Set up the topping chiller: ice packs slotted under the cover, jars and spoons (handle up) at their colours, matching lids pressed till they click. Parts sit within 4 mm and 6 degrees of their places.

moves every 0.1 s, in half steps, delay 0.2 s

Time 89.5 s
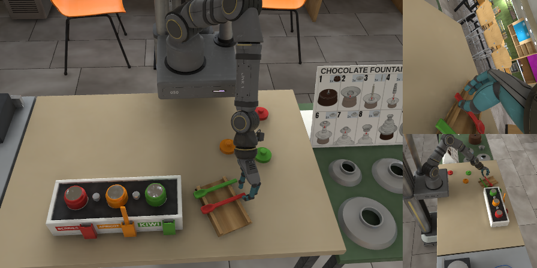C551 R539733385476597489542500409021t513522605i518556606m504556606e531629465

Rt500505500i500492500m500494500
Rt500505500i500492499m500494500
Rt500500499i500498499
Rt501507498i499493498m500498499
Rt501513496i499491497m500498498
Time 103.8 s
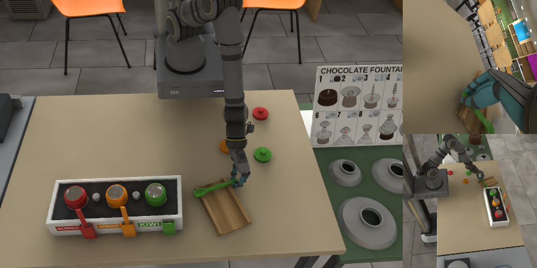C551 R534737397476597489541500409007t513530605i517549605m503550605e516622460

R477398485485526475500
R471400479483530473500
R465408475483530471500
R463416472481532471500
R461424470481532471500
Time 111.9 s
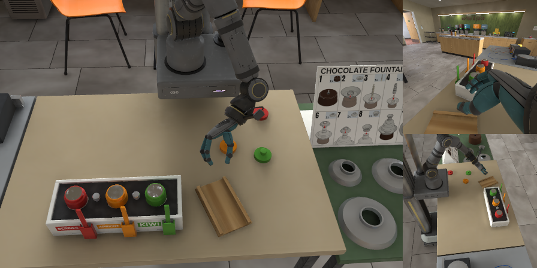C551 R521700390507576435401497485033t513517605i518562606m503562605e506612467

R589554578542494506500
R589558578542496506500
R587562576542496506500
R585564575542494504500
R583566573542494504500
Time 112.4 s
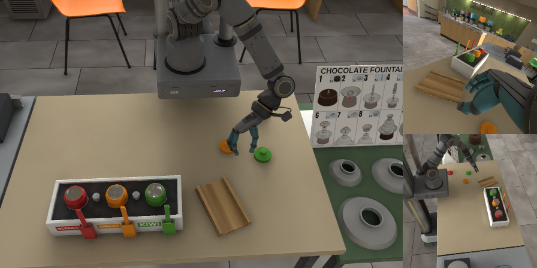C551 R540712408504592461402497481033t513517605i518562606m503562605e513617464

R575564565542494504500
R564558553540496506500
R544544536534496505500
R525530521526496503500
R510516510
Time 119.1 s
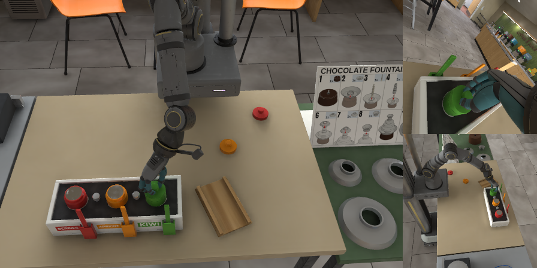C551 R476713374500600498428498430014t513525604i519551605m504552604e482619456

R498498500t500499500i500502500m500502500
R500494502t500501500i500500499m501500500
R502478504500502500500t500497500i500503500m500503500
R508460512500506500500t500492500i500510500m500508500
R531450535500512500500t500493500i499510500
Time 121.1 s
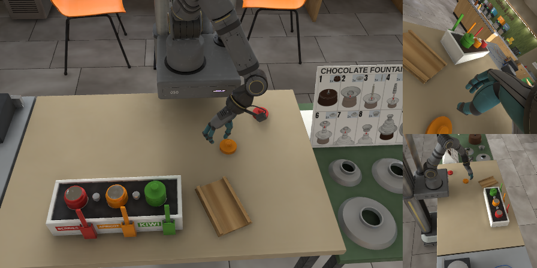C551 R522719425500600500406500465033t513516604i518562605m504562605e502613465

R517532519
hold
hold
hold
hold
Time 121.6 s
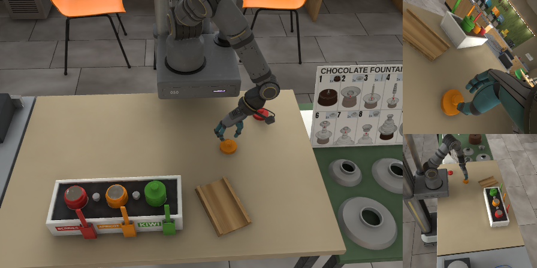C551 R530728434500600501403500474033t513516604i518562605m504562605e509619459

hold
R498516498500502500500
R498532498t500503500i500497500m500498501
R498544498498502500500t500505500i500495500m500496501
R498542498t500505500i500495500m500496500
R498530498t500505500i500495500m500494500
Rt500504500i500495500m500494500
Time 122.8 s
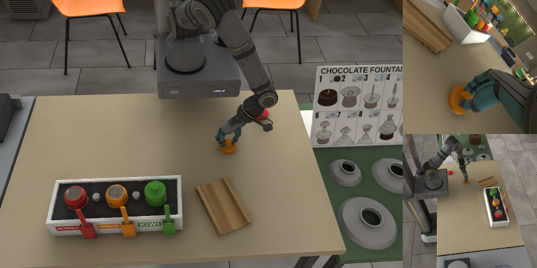C551 R530736434500600500403500475017t513523605i518553606m504553606e512625455

Rt501515496i499492497m500498498
Rt501513497
hold
hold
R496480498
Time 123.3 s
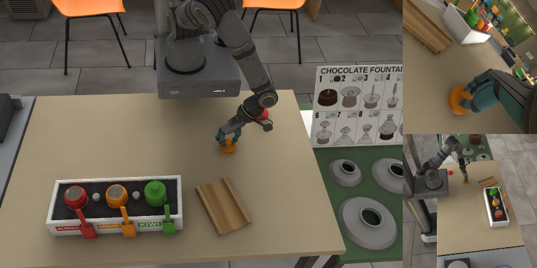C551 R530736434500600500403500475015t513525604i518552605m503552605e512625455

R490460492500502500500
R467440475500504500500
R442430456502506500500
R417430439502506500500
R405432430500506500500
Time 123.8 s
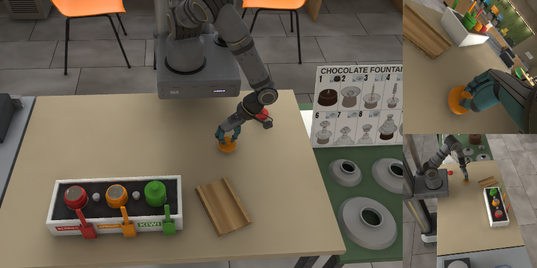C551 R528731432500600500403500476015t513525605i518552605m503552605e510621457

R397438424500506500500
R395442422500506500500
R393446420500506500500
R393450420
R391452420500504502500
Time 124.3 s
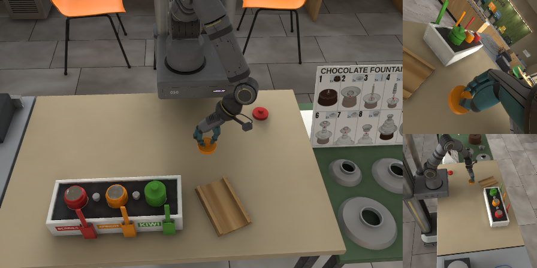C551 R509717418501600500402501481015t513525605i518552605m503552605e497613464

R391454418500506502500
R391458418
R389462419498506500500
R389466419498506500500m500496499
R388468417498506500500t501513496i500491498
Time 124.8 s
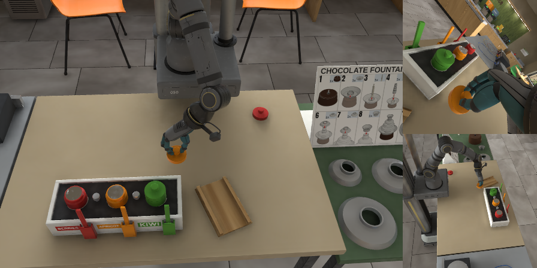C551 R487707401500600501401500485015t513525605i518552605m503552605e489612465

R388474417500506500500t501515495i500490497
R388480417500506502500t501516495i500489497m501495498
R391494420500506502500i499489496
R401508428498506502500
R426524445
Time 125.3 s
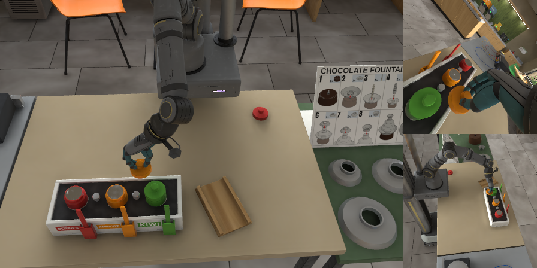C551 R463701383500600501401501489014t513525604i518552606m503552605e482618458

R455532466498504500500
R479528483
hold
hold
hold
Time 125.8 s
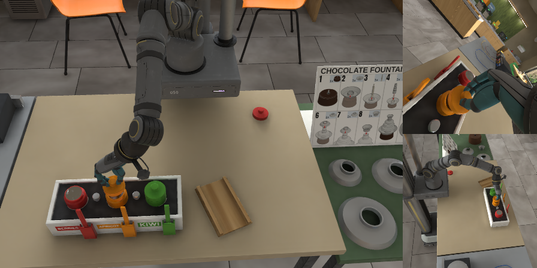C551 R448705372500600501400500492014t512525604i518552605m504552605e476629449

hold
hold
hold
hold
R502500500
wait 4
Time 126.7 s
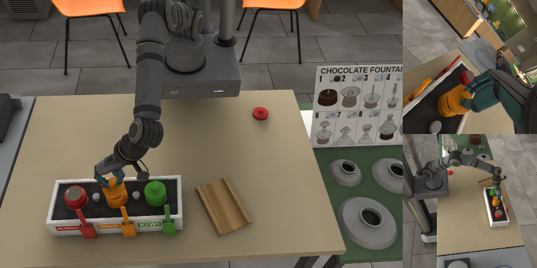C551 R448706372500600500400500493014t512525604i518552605m504552605e476629449

R498510500498500500500
R498520502496500500500
R498530502
R500532502
R500524500
R500518500
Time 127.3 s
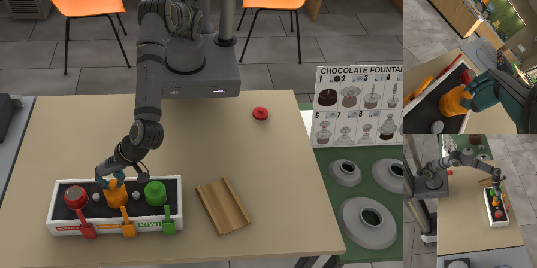C551 R448709372500600499400500493014t512525604i518552605m504552605e476630449

R500520500
R498528500
R498528500t503516495m500495498
hold
hold
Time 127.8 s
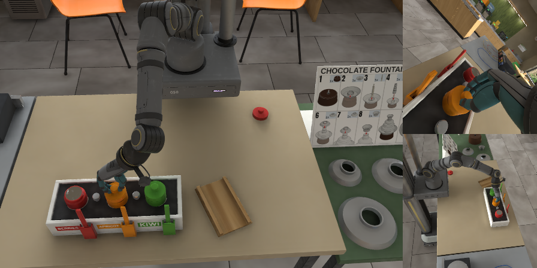C551 R449713372500600498400499492014t512525604i518551605m504552605e476631448

hold
R498510500t501513497i499493498m500497499
R498502500t500504499i500498499m500499500
R498498500t500499500i500501500m500501500
Rt500499500i500501500m500501500
R500498500t500499500i500502500m500502500
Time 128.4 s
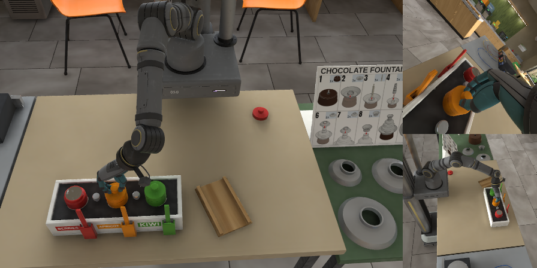C551 R448713372500600498400500492015t512524605i518551605m503551605e476632448

R500494502t500501500i500500499m500501500
R504480506t500498500i500503500m500503500
R513462513500498500500t500493499i500508500m500508500
R537450532500496500500t500493500i500508501
R562448553t500496500m500506501
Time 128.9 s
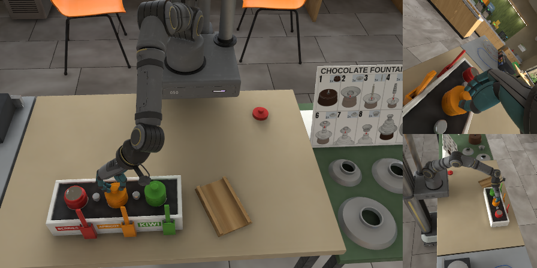C551 R449711372500600499400500493021t512521605i518555605m503554605e476631448

R583460575502496500500
R596474586502496500500t500501500
R600488590502494500500
R602496592
R602504592502496500500
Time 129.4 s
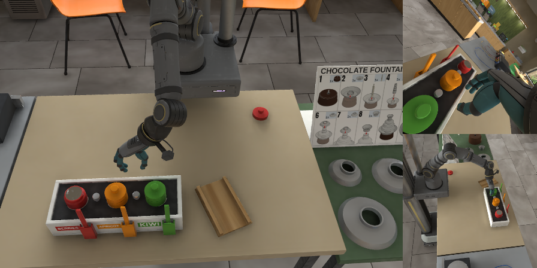C551 R463703385500600499401500489033t512516604i518561605m503562606e481618458

R602510592502496500500
R602514592
R602516592502496498500
R602518592
R602520590502496498500
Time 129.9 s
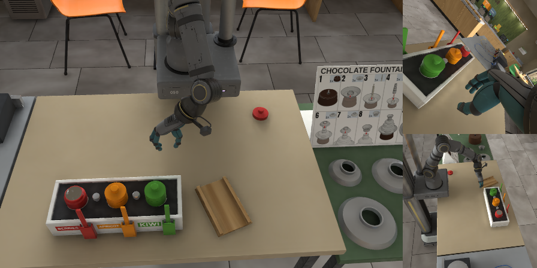C551 R485704405499600499401499486032t512517604i518561605m503562606e488609469

R600522590502496500500
R600522590
R600524590502496500500
R600526588
R600528588502496500500
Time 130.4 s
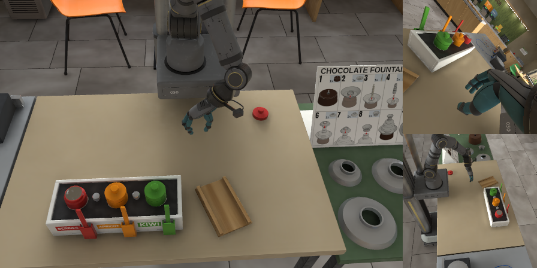C551 R507708424500600499401500483032t512517604i518561605m503562606e495607474

R600528588
R600530590502496498500
R598530590502496498500
R598532588502496498500
R598532588502496500500
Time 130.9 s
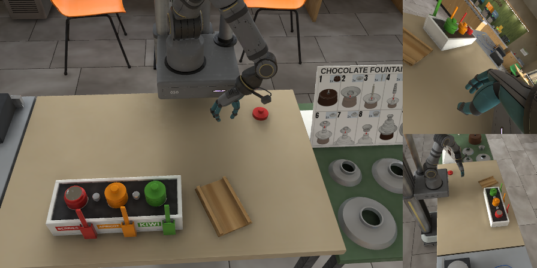C551 R528714444500600500402500481032t512517604i518561605m503562606e503609472

R598534588502496500500
R596536586
R591538582502496498500
R585538577502496498500e580552505
R567534563502496498500
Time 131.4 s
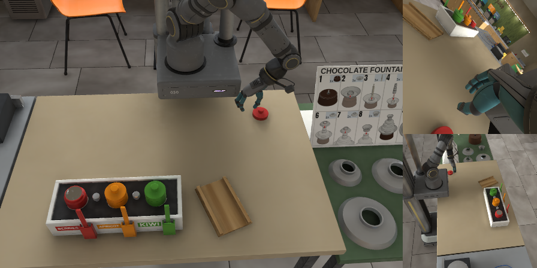C551 R549721463499600500402499478032t512517604i518561605m503562606e518618466

R548528544500496498500
R525518523
hold
hold
hold
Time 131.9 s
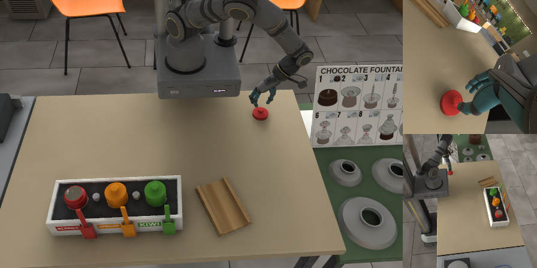C551 R561728474500600500403500475032t512517604i518561605m503562606e531627467

R498498500
hold
hold
R496498498
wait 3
R500516498
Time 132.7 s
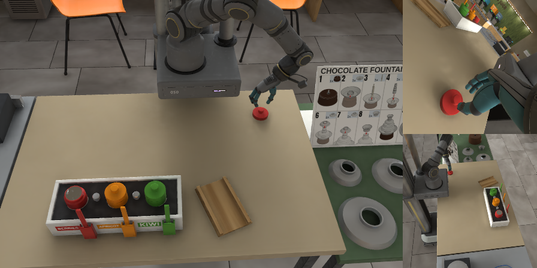C551 R561728474500600500403500475032t512517604i518561605m503562606e531627468

R500534496t500503500i500497500m500497500
R500546496500500502500t500505500i500494500m500494500
R500546498t500505500
R498532498t500504500i500494500m500494500
Rt500504500i500494500m500494500
Rt500504500i500494500m500494500
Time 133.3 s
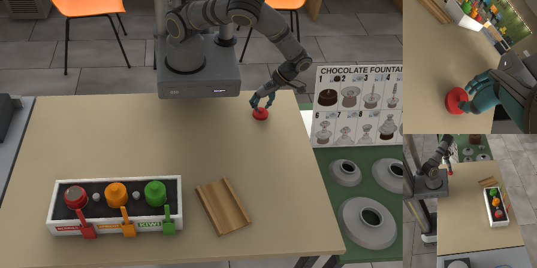C551 R561734473499600500403499475023t512521604i518557606m503557606e534631466

Rt500499500m500494500
Rt500501499m500499499
Rt501509498i499495498m500498499
R498500500t502516496i499492497m500498498
Rt502519495i499490496m500496498
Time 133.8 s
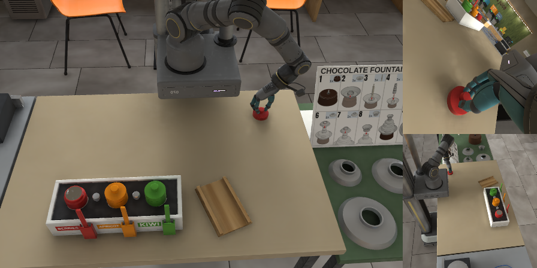C551 R561736473499600500403499475017t512521605i518551606m503550606e535633466

Rt502517495m500495498
Rt501512497i499492497m500496498
hold
hold
Rm501496499
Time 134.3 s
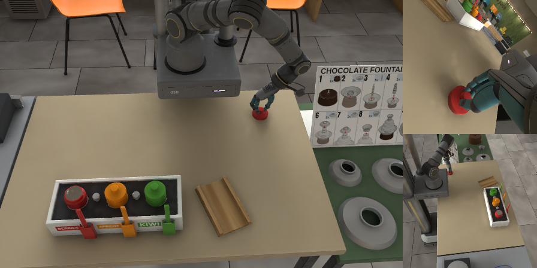C551 R561736473499600500403499475014t513524604i518551605m503551605e535633466

hold
hold
R500500498
hold
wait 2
R494482496
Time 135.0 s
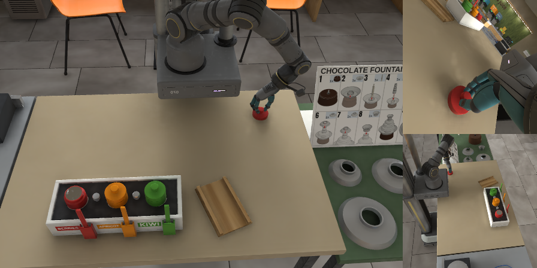C551 R561736473499600500403499475014t513524604i517551605m503551606e535633466

R488462493500498500500
R467442475
R442434458500496498500
R417438439500496500500
R401444430500496500500
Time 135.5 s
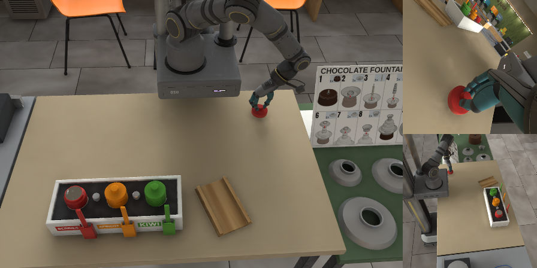C551 R558730471500600500403500474015t513524604i517551605m503551606e532629466

R395454422500496502500t500513496i500491497m500495498
R391458420t500515496i500489497
R391464420500496500500t501517494i500489496m500494497
R389466421500496500500t502517495
R389470421
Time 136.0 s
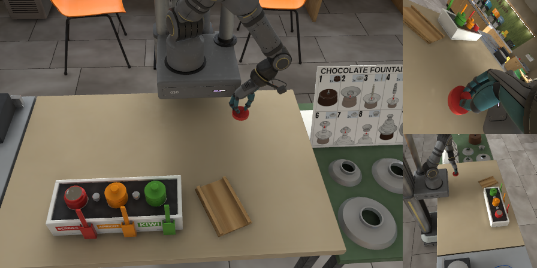C551 R538719456500600501404500472014t511524604i518551606m503551606e513614469

R389472421500496502500t502514496i499491497m501495498
R389472419t502512497i499493498
R389474419498496500500t502513496i499492497
R387476419t502515496i498490497
R387478419498496500500t502517494i498489496m500494497
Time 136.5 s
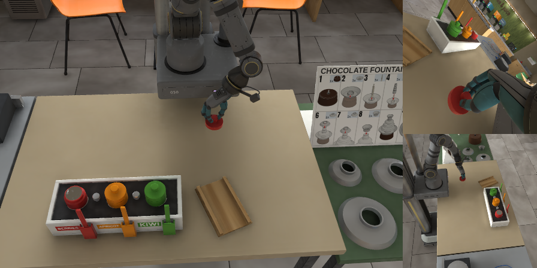C551 R515713439500600501405500469014t512524604i519551606m504551605e500606477

R389478419
R389478419500496502500t503517495
R389480419m500494498
R387482419500496500500
R387484419498496500500
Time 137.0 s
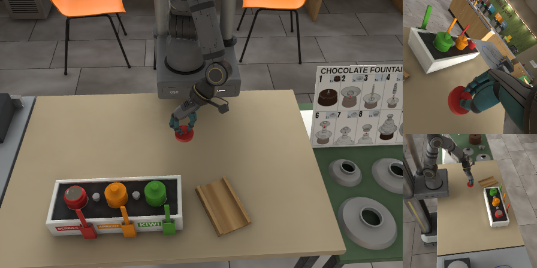C551 R491709422500600501406500467014t512524604i517551606m503551605e493604481

R386484417
R388484417498498500500
R388486417498496500500
R388488417
R388490417498496500500
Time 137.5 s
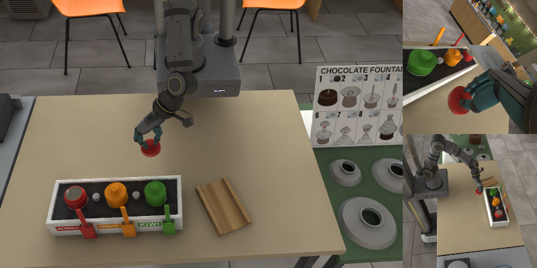C551 R467705404500600501406501465014t512524604i517551606m503551605e486606476

R388490417
R388492417500496500500
R388494417
R388498417498496500500
R393504420498496500500
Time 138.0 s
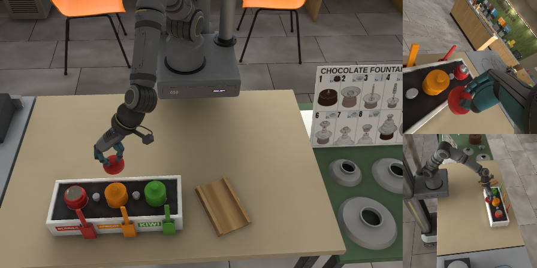C551 R443703387500600501408501462014t512524604i517551606m503551605e477613466

R401510426498496500500
R423518439498496500500
R446520456498496500500
R473516475
R490508488t501514496i500491497m501495498
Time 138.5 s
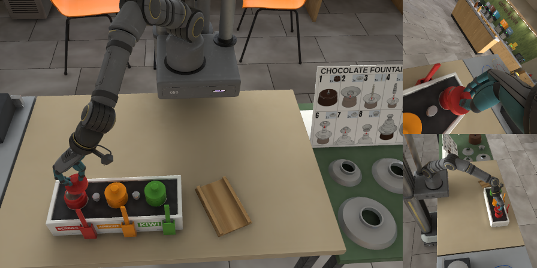C551 R422704372501600501409501459014t512524604i517551606m503551605e465627456

Rt501512496i500492497m500496498
hold
Rt501512497
hold
hold
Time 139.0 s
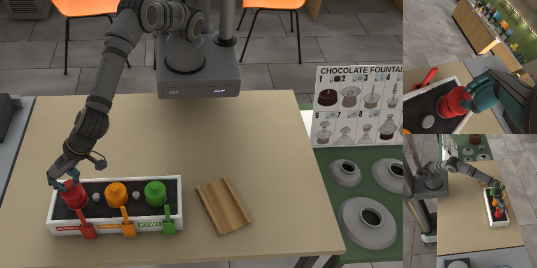C551 R420706369500600500409501459014t512524604i518551605m503551605e463631453

R502500500
hold
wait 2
R500510502
R500520504498500498500
R500530504
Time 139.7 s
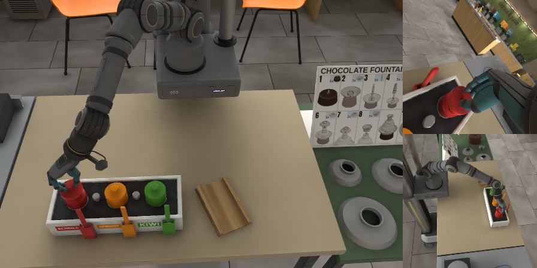C551 R420706369500600500409500459014t512524604i518550605m503551605e463631453

R498532502
R498524500500500500500
R500518500
R500520500
R500528500
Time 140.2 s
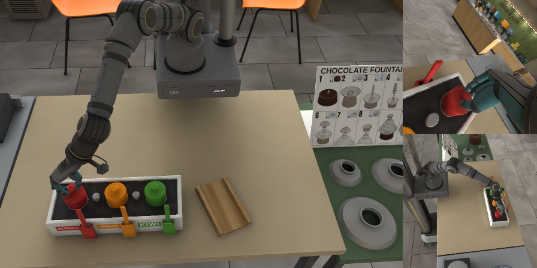C551 R420712370501600499409501458014t512524604i518550605m503551605e463633453

R500530500t502515496
Rt502516495i499491497
Rt503517495i499489497m501495499
hold
hold
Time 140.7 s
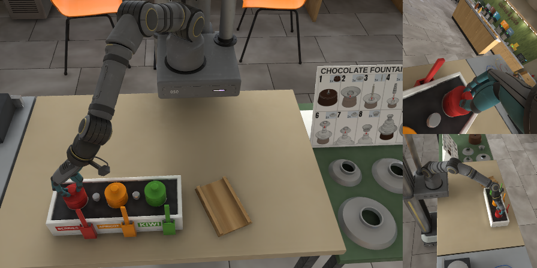C551 R420713370501600498409500458014t512523604i518550605m503550605e463634452

R498512502t502513497i500492497m500496499
R500502502t500505499i500497499m500499499
R500500500t500499500i500501500m500501500
R500498500t500499500i499501500m500502500
Rt500498500i499502500m500502500
R500496500t500498500i500502500m500502500
R498482500t500495500i500507500m500507500
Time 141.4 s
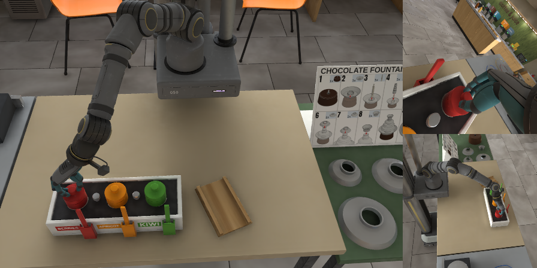C551 R420713370501600499409501458018t512521605i518551606m503552605e463633452

R500464502t500494500i500510500m500509501
R504442510t501497500
R511426522t501500500i500504500
R522426547
R533434569
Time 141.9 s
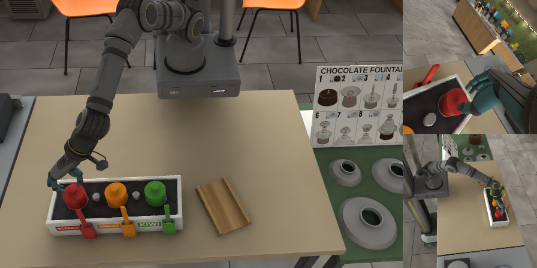C551 R421706370501600499409501458032t512516605i517561606m503561606e463631454

R541446582
R539456582
R533468569
R524478551
R513488527
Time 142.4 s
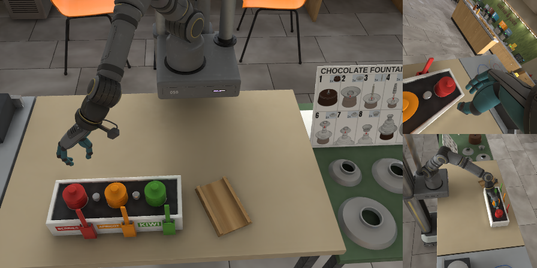C551 R428694385501600499409500458032t513517605i517562606m503561606e468616466

hold
hold
R500500500
hold
hold
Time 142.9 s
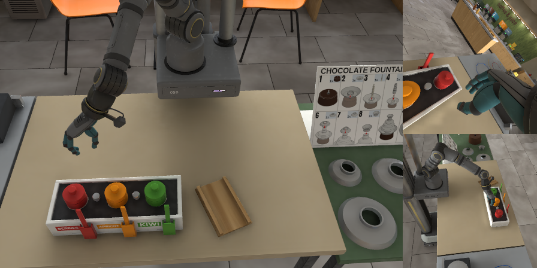C551 R430692390501600499409501458032t513517605i517562606m503561606e471611472

hold
hold
hold
hold
hold
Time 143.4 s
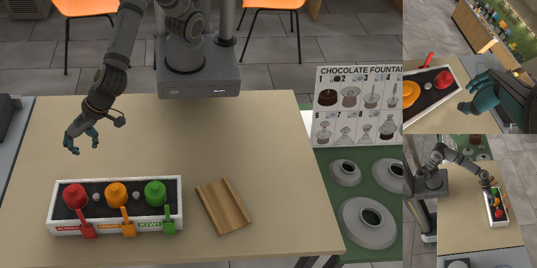C551 R430692390501600499409501459032t513517605i517562606m503561606e471611472

done
